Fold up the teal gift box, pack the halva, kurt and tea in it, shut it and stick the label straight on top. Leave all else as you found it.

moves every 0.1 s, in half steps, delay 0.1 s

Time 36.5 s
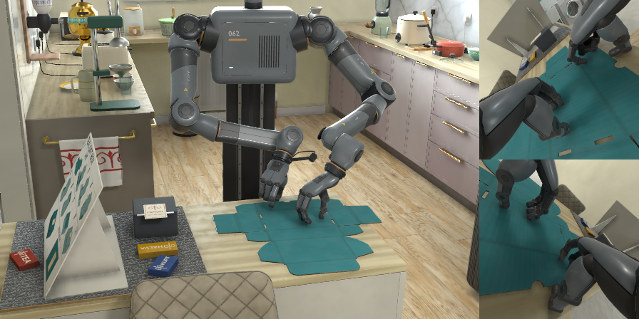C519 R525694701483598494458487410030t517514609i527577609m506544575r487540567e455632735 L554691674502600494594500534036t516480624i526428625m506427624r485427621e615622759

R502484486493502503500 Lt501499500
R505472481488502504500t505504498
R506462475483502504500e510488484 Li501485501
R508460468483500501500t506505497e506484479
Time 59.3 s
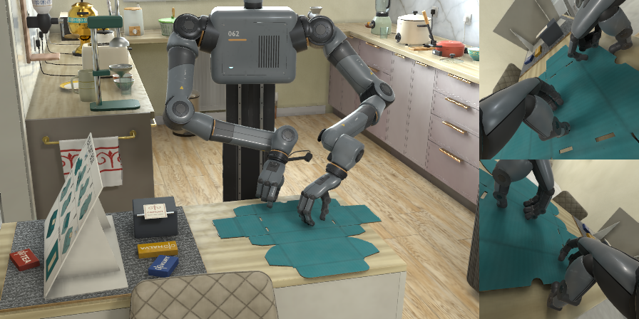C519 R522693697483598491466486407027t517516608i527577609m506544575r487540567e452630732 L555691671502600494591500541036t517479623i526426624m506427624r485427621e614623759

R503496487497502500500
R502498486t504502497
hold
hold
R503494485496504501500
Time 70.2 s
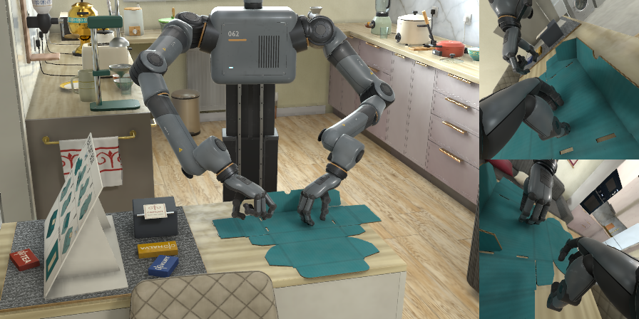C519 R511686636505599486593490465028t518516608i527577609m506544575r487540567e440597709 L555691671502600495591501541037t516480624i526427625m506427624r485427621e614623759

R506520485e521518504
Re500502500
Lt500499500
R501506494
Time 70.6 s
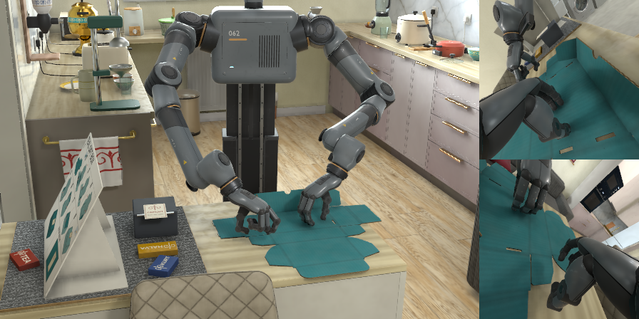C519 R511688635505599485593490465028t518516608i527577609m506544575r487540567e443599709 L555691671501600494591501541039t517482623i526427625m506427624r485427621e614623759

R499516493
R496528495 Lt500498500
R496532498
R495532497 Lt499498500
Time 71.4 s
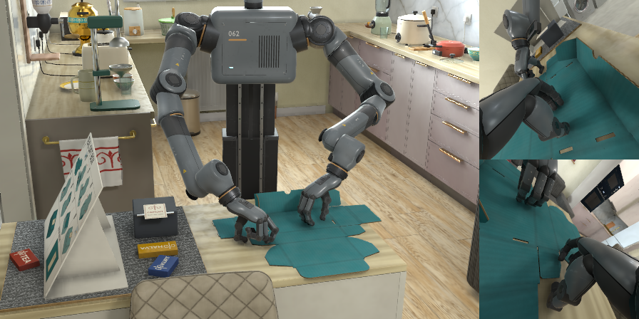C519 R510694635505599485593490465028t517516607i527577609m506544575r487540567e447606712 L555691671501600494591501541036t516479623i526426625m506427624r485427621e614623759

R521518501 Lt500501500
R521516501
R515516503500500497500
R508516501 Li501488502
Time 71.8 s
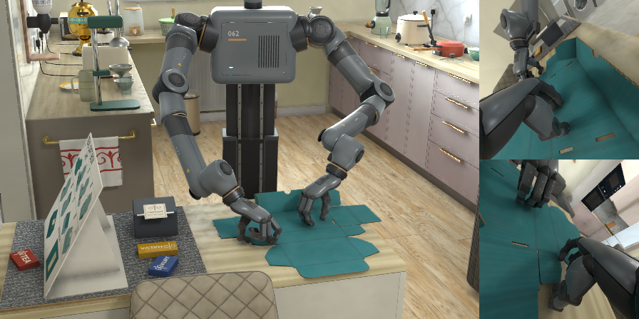C519 R513694635504599484593490465028t516516607i527577609m506544575r487540567e448605711 L555691671502600494591500541036t516479623i526426624m506427624r485427621e614623759

Lt501501501
Rt503500501
R508516501 Lt501501501
R508510501t504500501
R508504501
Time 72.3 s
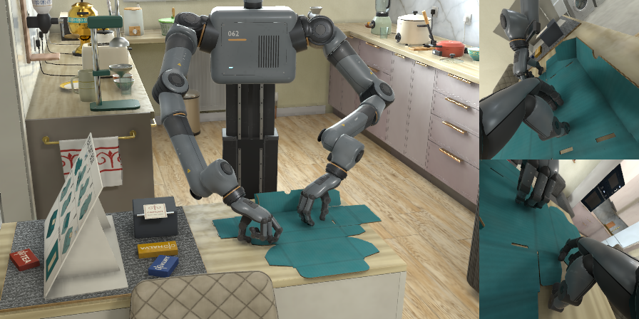C519 R513694635504599484593490465028t515516608i527577609m506544575r487540567e448605711 L555691671502600494591500541036t516479624i526427624m506427624r485427621e614623759

R508500501499500496500
R508498501499500493500t504500500 Lt501502500
R510498502499500493500t504501499
R511494501498500491500
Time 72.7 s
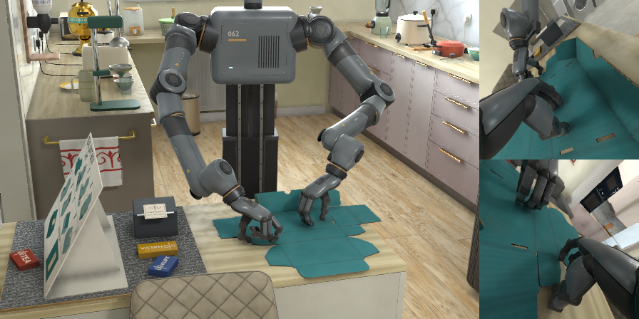C519 R513693635508598483593487465030t517514609i527577609m506544575r487540567e446606712 L555691671502600495591500541036t517479624i526427624m506427624r485427621e614623759

R517482502499500486500t504502498 Li501487502
R522470505499498483500
R532464508500494484500t504503498
R542468510503492485500t504504498
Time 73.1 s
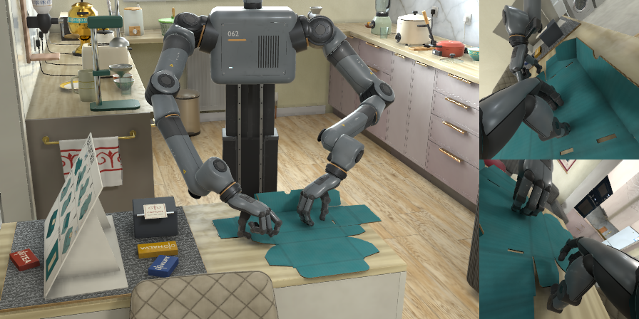C519 R514687636517597481592477467030t517513609i527577609m506544575r487540567e440606713 L554691671502600495591500541037t517481624i526429625m506427624r485427621e614623759

R550476514503486487500 Lt501500500
R558484518500482487500t505505498 L505530503i501484502
R563494518497480484500 L505530503t500499500
R563506518496478483500 Li502483501
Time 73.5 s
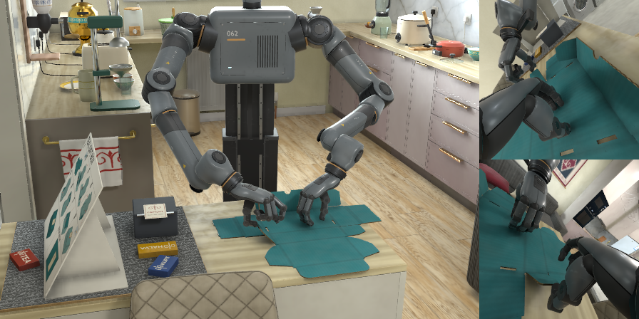C519 R520679638526595483592470476026t517517607i527577609m506544575r487540567e442605713 L555691671502600494591500541037t518481624i526428625m506427624r485427621e614623759

R554520516495478481500 Lt499499500
R541526513494478479500t502495502
R532518508491482482500t500496501 L498530501
R526522507488486489500t499497501 L496530501i501489500
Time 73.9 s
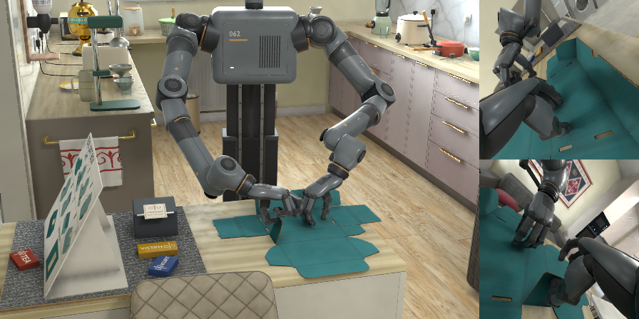C519 R533681642541590484590457494026t521518607i527577609m506544575r487540567e452613715 L556691672501600495591501541038t517480624i526424625m506427624r485427621e614623759

R528530506489492496500t498497501 L496530501i501489501
R528536503490498503500 Li501489501
R523542500492500512500t498498500 Lt499498500
R517542499497502518500t498499500
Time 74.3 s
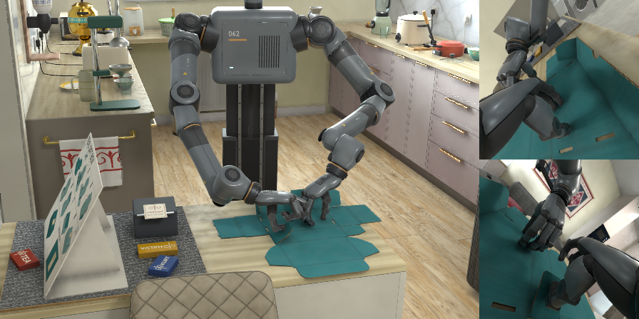C519 R538688644543588479590457502029t519515608i527577609m506544575r487540567e461616718 L555691671502600495591500541039t517482624i526426625m506427624r485427621e614623759

R510526497t498499500 L498530501t499497499i501488501
R505518496499502506500 L500530503t499497499i501488501
R505516493500500500500 L501530502t500497499
Lt501500500
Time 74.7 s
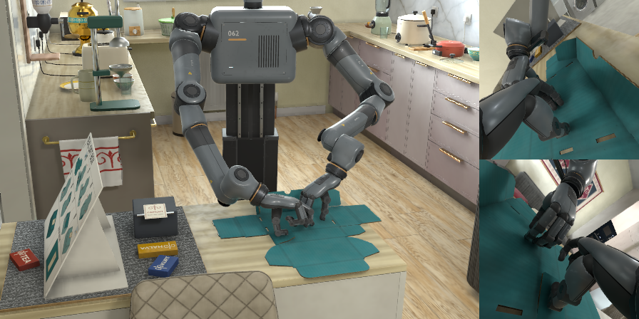C519 R539690645535591477593464501028t518516607i527577609m506544575r487540567e462616718 L555691671502600494591501541035t516479623i526427624m506427624r485427621e614623759

hold
R502512496t499499501 L503530503
R491492492504498489500
R476470489509498482500t499499501 Lt500501501
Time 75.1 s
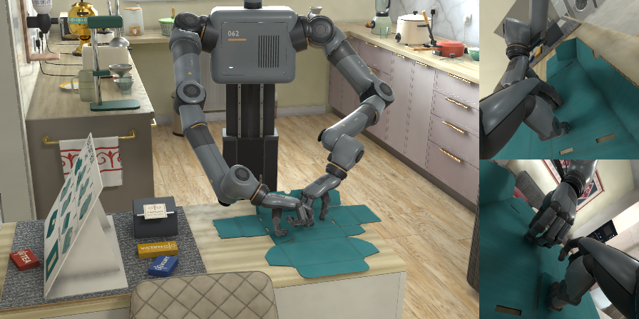C519 R539690645536591477593464501028t517515608i527577609m506544575r487540567e461616718 L555691671502600494591501541035t517478623i526427624m506427624r485427621e614623759

R462456485510502487500 L501530502t500502501
R455456485510508497500
R450462486512514506500 Lt500503501
R446470487513516513500t500501499 L503528503t500504501i501488502
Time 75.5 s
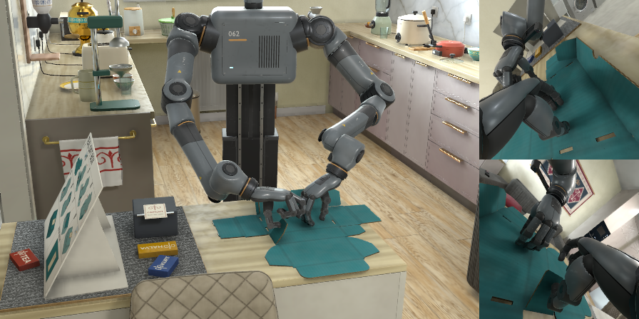C519 R530679643539590482591459493029t517515608i527577609m506544575r487540567e445611715 L555691671502600495591500541035t517478624i526427624m506427624r485427621e614623759

R433480493512518518500 L508516507
R414488502510520522500t501501499 L512504508
R406496511509520524500 L510488510t500501499
R404504518507520525500 L508474514t500499499i500495500
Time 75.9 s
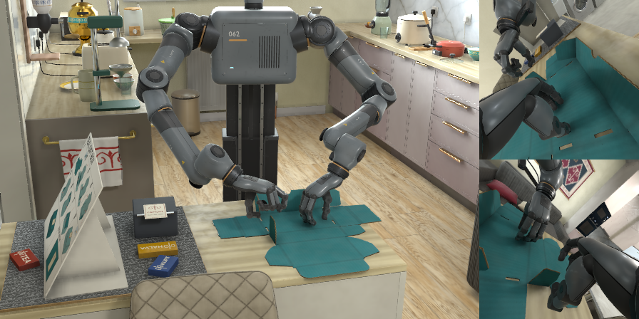C519 R514676643524596485594473478028t517516608i527577609m506544575r487540567e428598713 L557690672503600496591499541042t517481624i527418626m506427624r485427621e616622760

R408522526504516520500 L523474528i499507499
R415540532501510514500 L535490544i499511498
R421552536500508510500 L529514536
R428552532499506508500 L515532519i500505499
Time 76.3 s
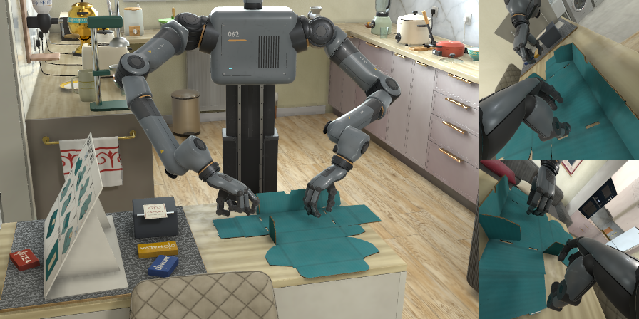C519 R492684650508599485593487466028t518516607i527577609m506544575r487540567e416593718 L563688680504600496591499541038t517480623i526425625m506427624r485427621e621619767

R455536518499504506500 L505536506
R485514504 L500532500
L503524500
Lt500499500
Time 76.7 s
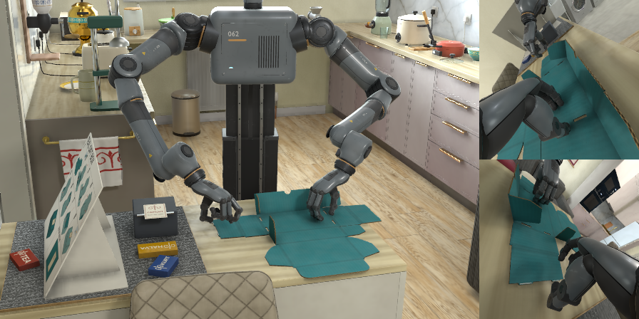C519 R485688653506599484593489465028t518516607i527577609m506544575r487540567e413595721 L562691680503600495591499541036t517481623i526429624m506427624r485427621e620620767

Li500497501
Li500497501
Li500496502
R500502497
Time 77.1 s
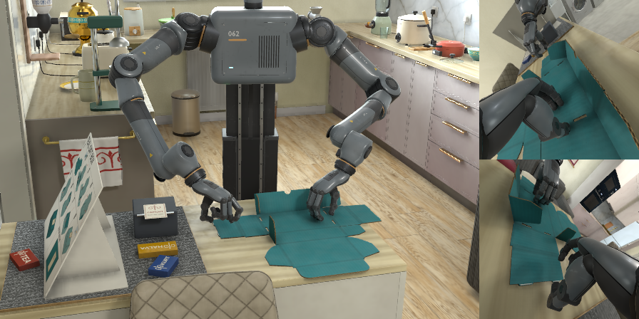C519 R486688653506599484593489465028t518516607i527577609m506544575r487540567e414595721 L562691680503600495591500541036t517480623i526429624m506427624r485427621e620620767

R502508496
R502520496 Li500494502
R503530497
R505532496 Lt500499500i501493501
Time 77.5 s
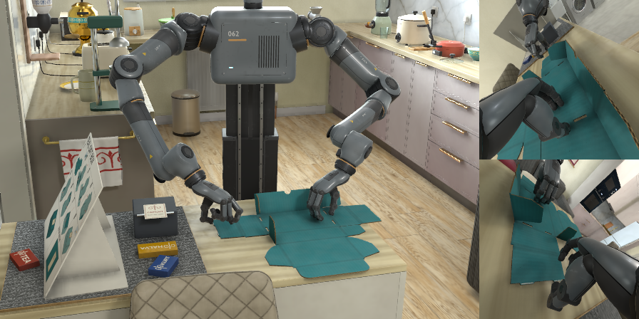C519 R486691653506599485593489465028t518516607i527577609m506544575r487540567e415598721 L563691680502600495591500541035t517480623i526429625m506427624r485427621e620620767

R503528495 Li501493501
R502526496
R505518496 Lt499499501i501492502
R511518501
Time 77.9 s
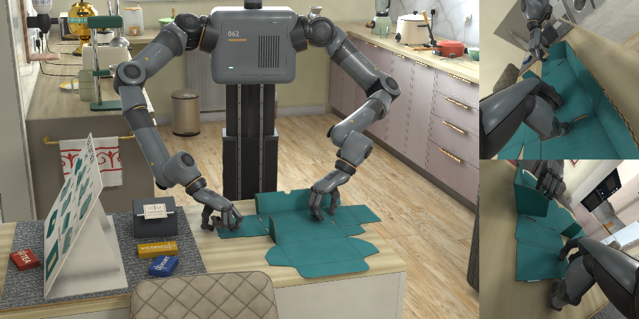C519 R486694653505599484593489464028t517516607i527577609m506544575r487540567e417600721 L563691680502600495591500541035t517479623i526428624m506427624r485427621e620620767

R520518502
R524518501
R520516502t501499501 Li501492501
R513516503t502499501 Lt499501500i501491501
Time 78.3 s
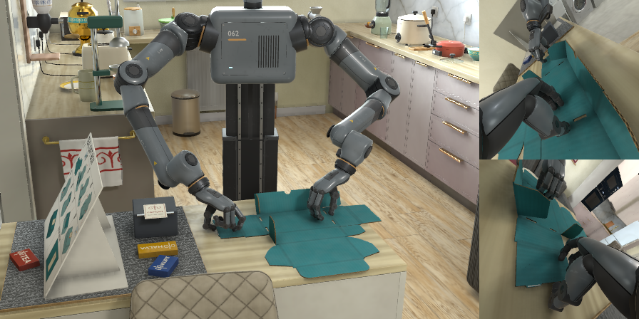C519 R489695653504599484593490464028t515516607i527577609m506544575r487540567e418600720 L563691680502600495591500541034t517479624i526429625m506427624r485427621e620620767

hold
Rt503499501 Lt499501499i501491501
Rt504500501 Li501490501
R508514501
R508506501t505500501 Lt500501500
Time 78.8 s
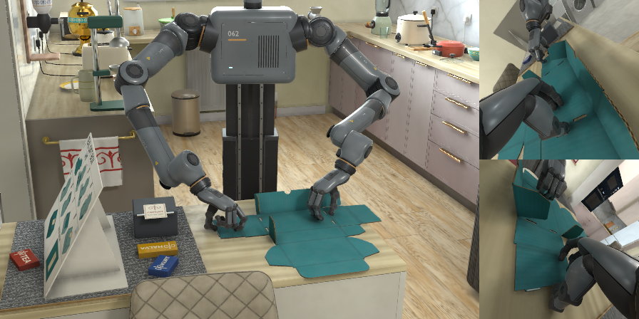C519 R489695653504599484593490465028t515515607i527577609m506544575r487540567e418600720 L563691680502600495591500541035t516479623i526428624m506427624r485427621e620620767

R510500502
R510498502499500493500 Lt501500500i501489501
R511494504498500488500t505500500 Lt501500500
R511490504498500488500
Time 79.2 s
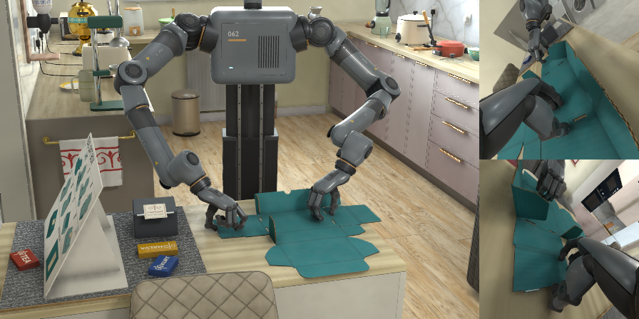C519 R489693653508598483593486465030t516514609i527577609m506544575r487540567e416601722 L563691680502600495591500541035t516479623i526428624m506427624r485427621e620620768

R515480506495500484500t505502499 Li501488501
R518466509491500473500t505502498 Li501488502
R522456511491498469500t505503498
R527452511493498472500t505504497
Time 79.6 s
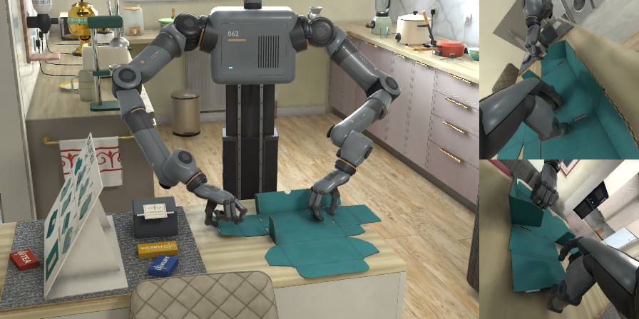C519 R491686654524594477589469467030t517514608i527577609m506544575r487540567e411607731 L563691680502600495591500541035t517480623i526428624m506427624r485427621e620620767

R533456512495496478500 Lt501500501i501487502
R538462513497492484500
R541466513501488489500 Li501487502
R543470512504486492500 Lt501502500
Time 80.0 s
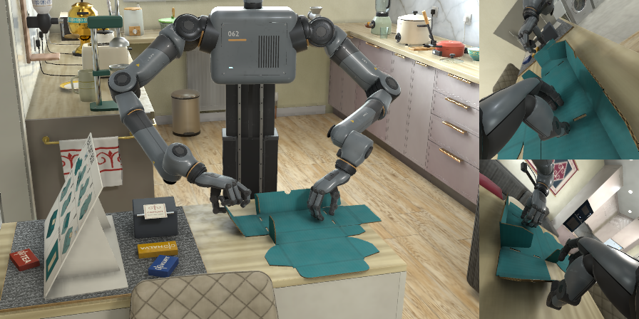C519 R497677656536590476587459472026t520518607i527577609m506544575r487540567e410609733 L563691680502600495591500541035t517478624i526427625m506427624r485427621e620620767

R543474512503484495500t501499500 Li501487501
R546474512503480497500t500498500
R544476513504478499500t499498500 Lt500502500
R543478512507478499500t498498500
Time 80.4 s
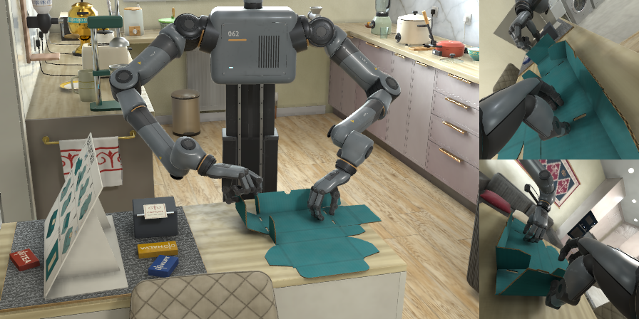C519 R508670660541590485589456485027t520517607i527577609m506544575r487540567e413605727 L563691680502600495591500541036t518479624i526427625m506427624r485427621e620620768

R544482513507478499500t498499500
R547488514507476499500t499499500
R550494514507476499500t499499500
R551498513504480499500 Lt499502500
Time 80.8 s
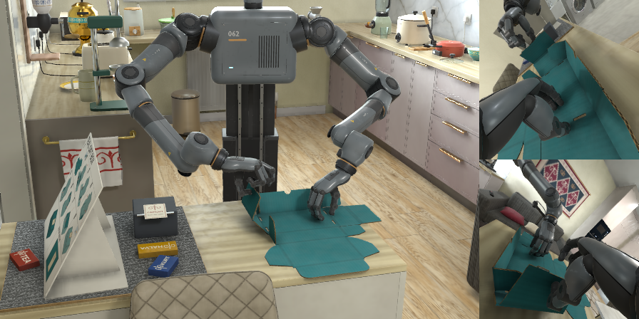C519 R518666665544590497590456499028t518516608i527577609m506544575r487540567e420602720 L563691680502600495591500541036t517480624i526427625m506427624r485427621e620620767

R551504513503484500500
R551512513503488503500 Li501486501
R549520510502494509500
R542532507500498516500
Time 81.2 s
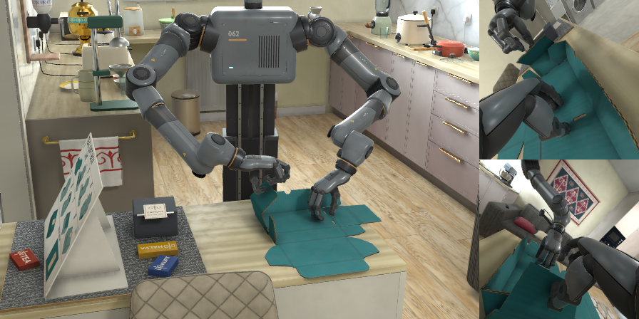C519 R529668669541591502591459507028t517516608i527577609m506544575r487540567e429602715 L563691680502600495591500541037t517480623i526427624m506427624r485427621e620620768

R535540505499498521500
R526550500498500530500
R516556497498500535500
R503560495498500535500t500498501
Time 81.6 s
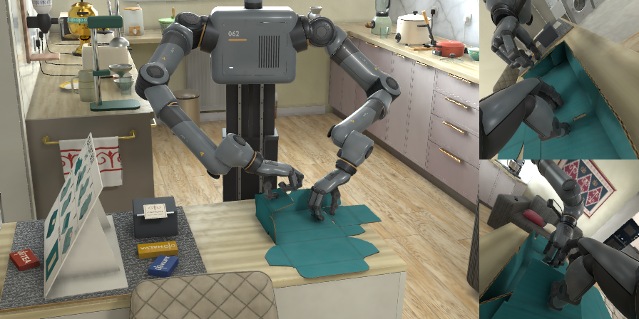C519 R535676670521598502598479508027t518517607i527577609m506544575r487540567e439596709 L563691680502600495591500541037t517480623i526426624m506427624r485427621e620620767

R498558494497500525500
R497554497499500511500 Lt500499500i501487502
Rt497496502 Li501488502
R501506489 L501508489503500500500
